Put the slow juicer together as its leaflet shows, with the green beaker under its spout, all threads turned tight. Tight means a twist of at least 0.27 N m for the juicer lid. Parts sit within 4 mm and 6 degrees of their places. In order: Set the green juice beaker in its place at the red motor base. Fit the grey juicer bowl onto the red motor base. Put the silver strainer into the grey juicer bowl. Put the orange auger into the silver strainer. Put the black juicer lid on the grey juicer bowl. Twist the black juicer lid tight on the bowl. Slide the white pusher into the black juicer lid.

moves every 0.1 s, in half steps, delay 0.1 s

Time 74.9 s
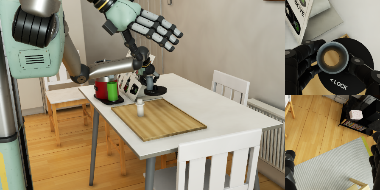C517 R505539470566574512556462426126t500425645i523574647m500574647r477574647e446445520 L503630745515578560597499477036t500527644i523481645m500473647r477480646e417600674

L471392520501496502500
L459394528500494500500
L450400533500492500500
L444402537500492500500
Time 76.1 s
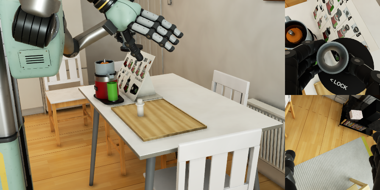C517 R505539470566574512556462426126t500425645i523574647m500574647r477574647e446445520 L470573770505578562600500492036t500527644i523481645m500473647r477480646e401573704

L411480556500488500500
L406500555500488500500
L406518553502488499500
L408532552503488501500
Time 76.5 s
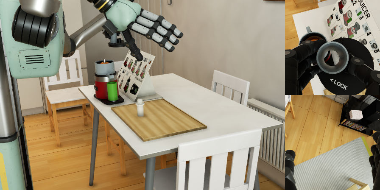C517 R505539470566574512556462426126t500425645i523574647m500574647r477574647e446445519 L448571785499579562600499502036t500527644i523481645m500473647r477480646e395574704

L415544548501488502500
L420554544500488500500
L436556535502490499500
L452554526503494501500
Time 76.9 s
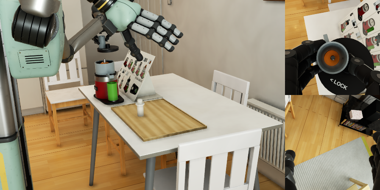C517 R505538470566574512556462426126t500425645i523574647m500574647r477574647e446445519 L431582796494579561600499510036t500527644i523481645m500473647r477480646e395581699

L469544514501496502500
L484530503
L493514498502498499500
hold
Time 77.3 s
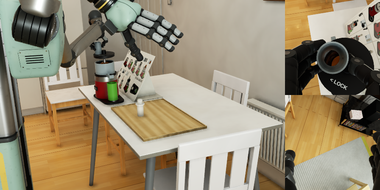C517 R505539470566574512556462426126t500425645i523574647m500574647r477574647e446445519 L427589798493579561599500511036t500527644i523481645m500473647r477480646e397584696

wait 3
L496498495
Li500508497m500519494r500508498
hold
hold
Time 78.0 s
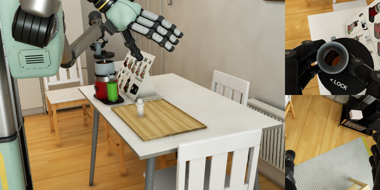C517 R505539470566574512556462426126t500425645i523574647m500574647r477574647e446445519 L427589798493578562599500512036t500527644i523481645m500473647r477480646e397585695

hold
L496500495497500499500
L497502497494498500500
L499504496491498499500
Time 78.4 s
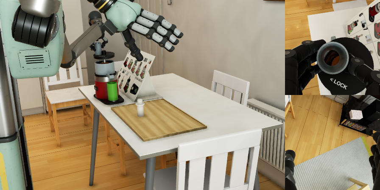C517 R505539470566574512556462426126t500425645i523574647m500574647r477574647e446445519 L427589798493579561599500512036t500527644i523481645m500474647r477480646e397584696

L499504496491498499500
L497506497494498500500
L496510495
L496510495
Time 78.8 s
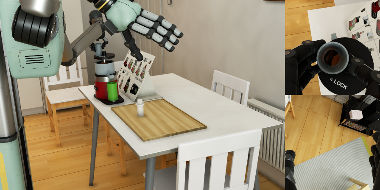C517 R505539470566574512556462426126t500425645i523574647m500574647r477574647e446445519 L427591798492582556599501513036t500527644i523481645m500474647r477480646e398583697

L496510495
L496510495
L497510497
L497508497
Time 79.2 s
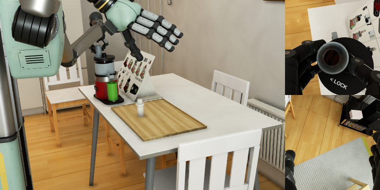C517 R505539470566574512556462426126t500425645i523574647m500574647r477574647e446445519 L427593798492582556599501513036t500527644i523481645m500474647r477480646e398584696

L497508497
L496508495
L496510495
L496510495
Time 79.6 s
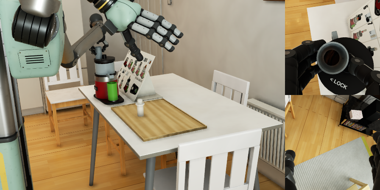C517 R505539470566574512556462426126t500425645i523574647m500574647r477574647e446445519 L427596798492582556599501513036t500527644i523481645m500474647r477480646e399585695

L496510495
L497508497
L497508497
L496508495
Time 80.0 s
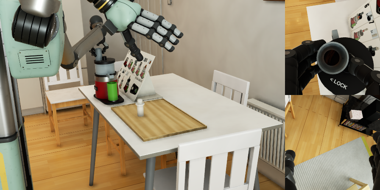C517 R505539470566574512556462426126t500425645i523574647m500574647r477574647e446445519 L427598798492582556599501513036t500527644i523481645m500474647r477480646e400586694

L496510495
L499510496
R497502497 L498498494
hold
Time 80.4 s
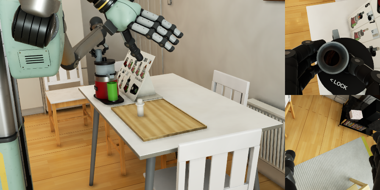C517 R505539470566574512556462426126t500425645i523574647m500574647r477574647e446445519 L427599798492582556599501513036t500527644i523481645m500474647r477480646e401587693

hold
hold
hold
hold
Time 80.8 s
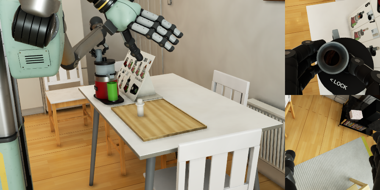C517 R505539470566574512556462426126t500425645i523574647m500574647r477574647e446445520 L427599798492582556599501513036t500527644i523481645m500474647r477480646e401587693

L497498497500502500500
L498500501499512498500
L499500503501524497500
L497502505502532499500
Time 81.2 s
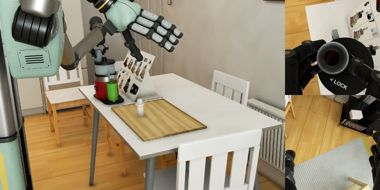C517 R505539470566574512556462426126t500425645i523574647m500574647r477574647e446445520 L428599799494583556600501509036t500527644i523481645m500474647r477480646e402588693

L498502507500536500500
L500502506500536500500
L500502506502536499500
L500502506502538499500
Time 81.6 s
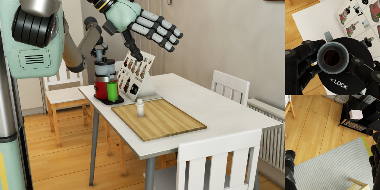C517 R505539470566574512556462426126t500425645i523574647m500574647r477574647e446445520 L429600801511582556598500481036t500527645i523481645m500474647r477480646e414590689

L502502506500538500500
L502500508500538500500
L502502506500536500500
L504502505500536500500
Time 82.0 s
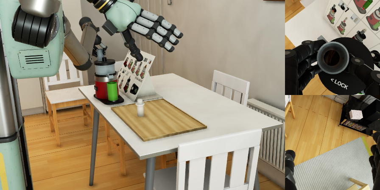C517 R505539470566574512556462426126t500425645i523574647m500574647r477574647e446445520 L430600802524582551590500457036t500528645i523481645m500474647r477480646e420587690

L504500505500534500500
L503500503500528500500
L503500501502524499500
L500500500502522499500i500507499m500519494r500506499
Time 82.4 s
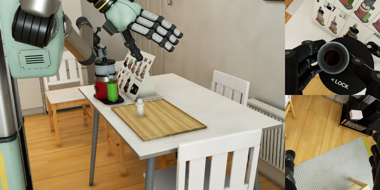C517 R505539470566574512556462426126t500425645i523574647m500574647r477574647e446445520 L432600804536582543576500435036t500528645i523481645m500474647r477480646e424581694

L500500500500520500500
L500500500500518500500
L502500499500516500500
hold
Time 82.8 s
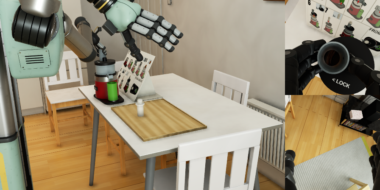C517 R505539470566574512556462426126t500425645i523574647m500574647r477574647e446445520 L432600804541582539568500427036t500528645i523481646m500475646r477481646e424578696

L501500497
hold
hold
Lt500480494i500505498m500517495r500504499
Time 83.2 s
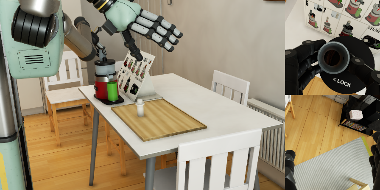C517 R505539470566574512556462426126t500425645i523574647m500574647r477574647e447445520 L432600805542583537566500425036t500528645i523481646m500475646r477481646e424577697

Lt500490500i500495501m500507500r500491504
Lt500511505i500467506m500487504r500461504
Lt500535504i500438498m500465504r500434495
Lt500546499i500432488m500460500r500430483
L497498499502502499500t500540496m500467497r500450480
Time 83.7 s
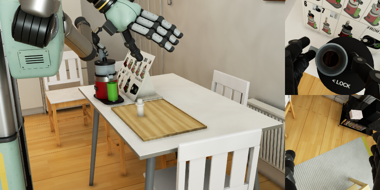C517 R505539470566574512556462426126t500425645i523574647m500574647r477574647e446445520 L433600805543583537565500424071t500544650i523440651m500455651r477436649e424577697

Lt500522495i500476487m500479495
Lt500511496i500487491r500489491
L496498495500500500500t500506498i500489491r500496496
L496498493t500501499m500501500r500497497
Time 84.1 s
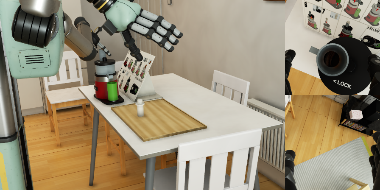C517 R504539470566574512556462426126t500425645i523574647m500574647r477574647e446445519 L433600805543582537565501424126t500573646i523404634m500428647r477400632e424577697

L488492489498498501500t500496499m500506500r500498498
L479484479498496501500t500492500m500510500
L475478468500496500500t500490499m500511499
L477480455t500490499m500511499
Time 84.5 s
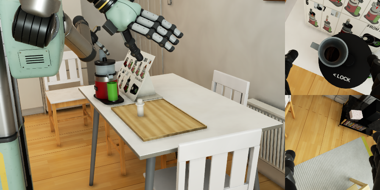C517 R505539470566574512556462426126t500425645i523574647m500574647r477574647e446445519 L430598802542583537566500425116t500569646i523398629m500435647r477400632e423578696

L491486444500498500500t500491500m500510500
L508494432499498498500t500493500m500511500
L528508424499498498500t500494500m500511500
L542520422500496500500t500493499m500512500
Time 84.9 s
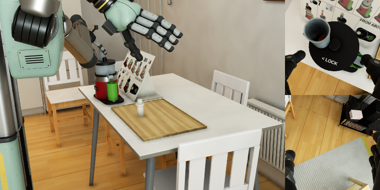C517 R505539470566574512556462426126t500425645i523574647m500574647r477574647e446445520 L431596788542582539568500426091t500558645i523397629m500449646r477400632e427587686

L552526418500496500500t500493499m500512500
L552528420t500492499m500512500
L554530418501498497500t500491500m500512500
L554532418501496497500t500491500m500505500
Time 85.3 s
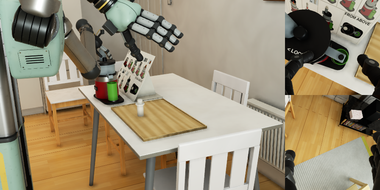C517 R505539470566574512556462426126t500425645i523574647m500574647r477574647e446445520 L441601773541582540569501428073t500552645i523397629m500461646r477400632e430596674

L552530418t500490500m500505500
L553530416499496498500t500491500m500504500
L551530417t500491500
L552532414501496497500t500490500m500502500
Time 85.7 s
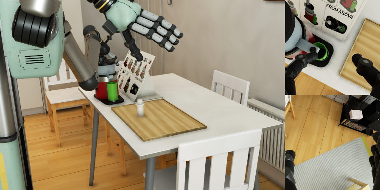C517 R505539470566574512556462426126t500425645i523574647m500574647r477574647e446445520 L453608755541581542572500430057t500542645i523397629m500468646r477400632e430604655

L549530417t500497500i500501501m500506499r500498498
L549530415502498499500t500490498i500504504m500517496r500501500
L549530415502496499500t500499500i500499500m500499500r500497497
L547530416t500498500i500499500m500499501
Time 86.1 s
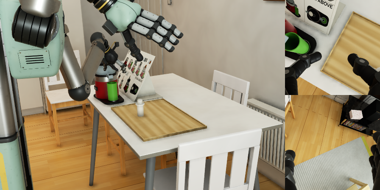C517 R505539470566574512556462426126t500425645i523574647m500574647r477574647e446445520 L465615735540580544574501433037t500533644i523399630m500478645r477403634e417612633

L547530416501496497500t500500501m500491502r500497498
L547528418r500497498
L545528418501498497500r500496496
L544526419501498497500t500499500r500497497
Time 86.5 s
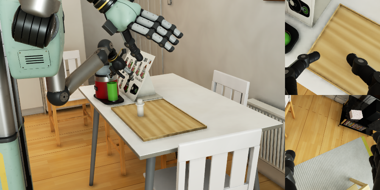C517 R505539470566574512556462426126t500425645i523574647m500574647r477574647e446445520 L475621717539580546576501435046t500533645i523398629m500470646r477400631e392613635

L543524423499498498500r500497497
L539522431499498498500r500496496
L532516442501498497500
L528512449
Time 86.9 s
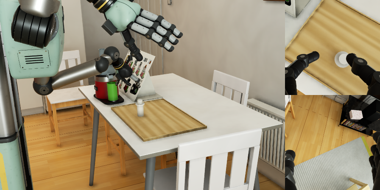C517 R504538470566574512556462426126t500425645i523574647m500574647r477574647e446445520 L482627704539579547577500436046t500533645i523398629m500470646r477400632e377608655

L521506460500498500500
L514504470
L507500483
hold
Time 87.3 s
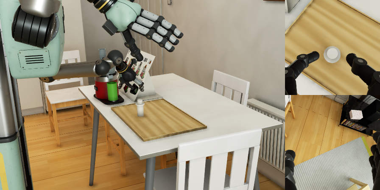C517 R505539470566574512556462426126t500425645i523574647m500574647r477574647e446445520 L486629697538579548578500437046t500533645i523398629m500470646r477400632e378598676

hold
hold
hold
hold
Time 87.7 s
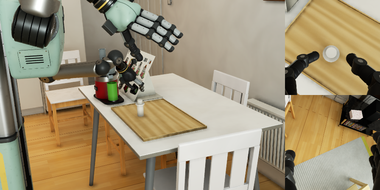C517 R505539470566574512556462426126t500425645i523574647m500574647r477574647e446445520 L486629697539579547578500437046t500533645i523398629m500470646r477400632e378598676

L501498496
hold
hold
L499500496
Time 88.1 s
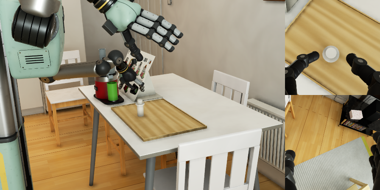C517 R505539470566574512556462426126t500425645i523574647m500574647r477574647e446445520 L486629697539579547578500437046t500533645i523398629m500470646r477400632e378598675

L499506498
L501516497
L502530499501500497500
L503540503e507536431
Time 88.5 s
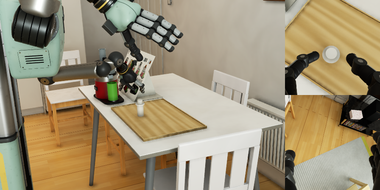C517 R505539470566574512556462426126t500425645i523574647m500574647r477574647e446445520 L487632698539579547577500437046t500533645i523398629m500470646r477400632e378600673

L503548503e511534429
L504550505502500499500e516532432
L503546503e519530435
L503534503
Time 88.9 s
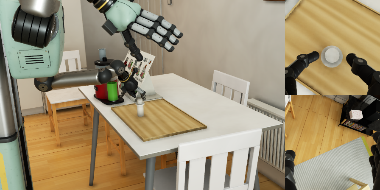C517 R505539470566574512556462426126t500425645i523574647m500574647r477574647e446445520 L488643700539579548578500437046t500533645i523398629m500470646r477400632e377605661

L503522501
L502512499
hold
L499500496
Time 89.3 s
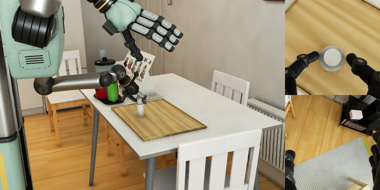C517 R505539470566574512556462426126t500425645i523574647m500574647r477574647e446445520 L489647700539579548578500437046t500533645i523398629m500470646r477400632e378608655

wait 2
Lt500498500m500502500r500497497
Lt500495500m500505500
Lt500492500m500508500
Lt500489500m500511500r500497497
Lt500488500m500512500
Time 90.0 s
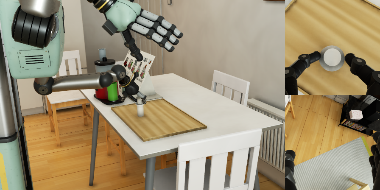C517 R505539470566574512556462426126t500425645i523574647m500574647r477574647e446445520 L489647700539579548577500437038t500530645i523398629m500473646r477401632e378608655

Lt500498499m500503499r500497497
Lt500494498i500503503m500509497r500498498
Lt500490497i500506505m500515494r500501501
L499496498t500487496m500519493r500504503
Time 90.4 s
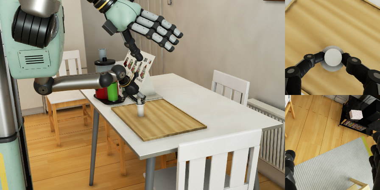C517 R505539470566574512556462426126t500425645i523574647m500574647r477574647e446445520 L489647700539579548577500437024t500523645i523398629m500481646r477401633e378608655

L499486498i500506505m500517494r500506504
L497472499t500487496i500506505r500506505
L492454509500498500500i500507505r500507504
L488438521502496499500t500487495i500507505r500507504
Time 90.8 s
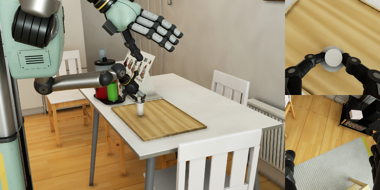C517 R505539470566574512556462426126t500425645i523574647m500574647r477574647e446445520 L488643701539579548578500437021t500522645i523405636m500483646r477408638e378607658

L481426538502494499500r500506504
L473420553500492500500i500505503r500507504
L468426563500490500500
L464430570500490500500
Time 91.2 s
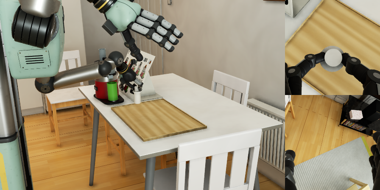C517 R505539470566574512556462426126t500425645i523574647m500574647r477574647e446445520 L485629709538578549580500440021t500522645i523411640m500483646r477414642e379607658

L460430573500490500500i500503502r500503501
L460432573501488502500
L460432578503488501500i500503501r500503501
L460432578502488499500i500501500r500503501
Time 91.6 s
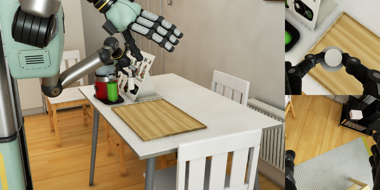C517 R505539470566574512556462426126t500425645i523574647m500574647r477574647e446445520 L477615725533579552584500446021t500522645i523415642m500483646r477420644e388610655

L457434577502488499500
L457436577502490499500i500503501
L456438579500490500500
L454438580500488500500
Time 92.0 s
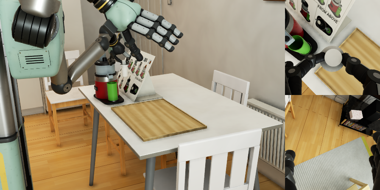C517 R505539470566574512556462426126t500425645i523574647m500574647r477574647e446445520 L467599745529578555589499454021t500522645i523418643m500483646r477422645e401607664

L454440580502488499500t500487495i500503501
L451444578503488501500
L450446579501488502500
L448446582500488500500
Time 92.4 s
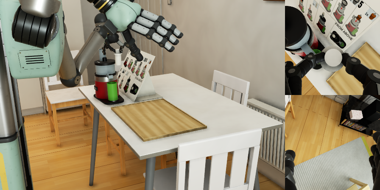C517 R505539470566574512556462426126t500425645i523574647m500574647r477574647e446445520 L458588761525578557592500460021t500522645i523421644m500483646r477422645e406603673

L448448582502490499500
L446450582502488499500
L448452580500488500500
L446454580502488499500
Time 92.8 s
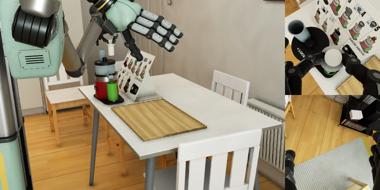C517 R505539470566574512556462426126t500425645i523574647m500574647r477574647e446445520 L448578780520579559595500468021t500522645i523422645m500483646r477422645e410593686

L446462576502490499500
L449468571502490499500
L459482555502492499500
L470496537500494500500
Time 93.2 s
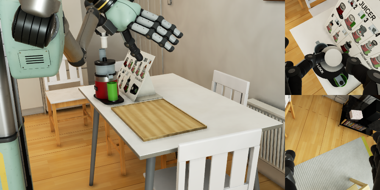C517 R505539470566574512556462426126t500425645i523574647m500574647r477574647e446445520 L435569799515578560597499476021t500522645i523422645m500483646r477422645e411581698

L481506521501496502500
L490508507
L496506499502498499500
hold
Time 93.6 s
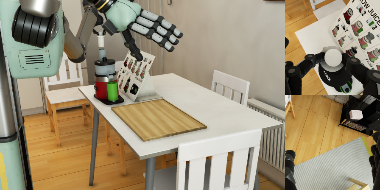C517 R505539470566574512556462426126t500425645i523574647m500574647r477574647e446445520 L432570804513579560598500479021t500522645i523422645m500483646r477422645e411580699

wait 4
L496498495
hold
hold
hold
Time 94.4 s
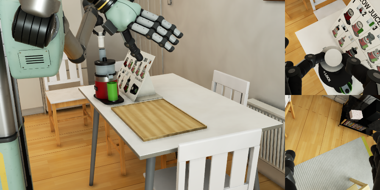C517 R505539470566574512556462426126t500425645i523574647m500574647r477574647e446445520 L432570804513578561598500479021t500522645i523422645m500483646r477422645e411580698

L497500497
L497502499499500498500
L497506499
L497508499499500498500
L497510499499500498500
L497510497
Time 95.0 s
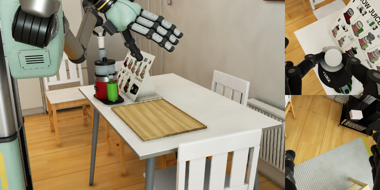C517 R505539470566574512556462426126t500425645i523574647m500574647r477574647e446445520 L432571804514578560598499479021t500522645i523422645m500483646r477422645e411580698

L499510496
L499510496
L497510497
L497510497
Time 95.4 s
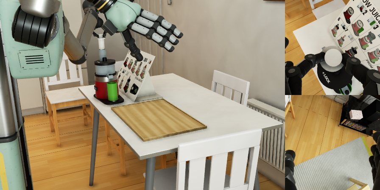C517 R505539470566574512556462426126t500425645i523574647m500574647r477574647e446445520 L432574804514579560598498479021t500522645i523422645m500483646r477422645e412581697

L499510496
L498510494
L496510495
L497510497
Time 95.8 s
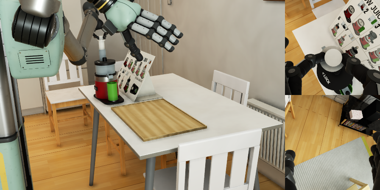C517 R505539470566574512556462426126t500425645i523574647m500574647r477574647e446445520 L432576804514579560598498479021t500522645i523422645m500483646r477422645e412582696

L497510497
L497510497
L497510497
L497510497
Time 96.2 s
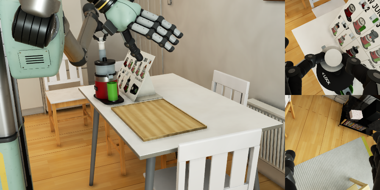C517 R505539470566574512556462426126t500425645i523574647m500574647r477574647e446445520 L432579804514579560598498479021t500522645i523422645m500483646r477422645e412584695

L499508496
L499510496
L497510497
L497510497t500486495m500516495
